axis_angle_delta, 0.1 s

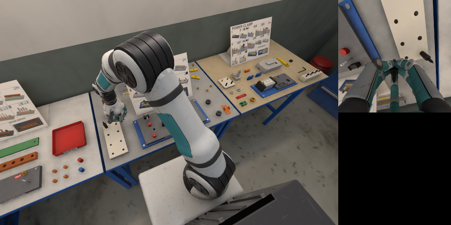R 540 237 108, 0 0 -100, 95 31 0, 13, tips 0 -14 146, 13 -4 147, 8 11 147, -9 12 146, -14 -5 147. Base. Head -23 55. Camera 8 160 825, 52 -23 -82, -40 -92 0

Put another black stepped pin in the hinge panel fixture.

position: -2.8 -4.3 0.4; rotation: -0.01 0.01 1.00 5.0; gripper: 0.1; thumb: 0.0 0.8 -0.4; index: -1.3 0.4 -0.7; middle: -0.8 -1.1 -0.8; ring: 0.7 -1.0 -0.7; little: 1.2 0.5 -0.7
base: 0.0 0.0 0.0
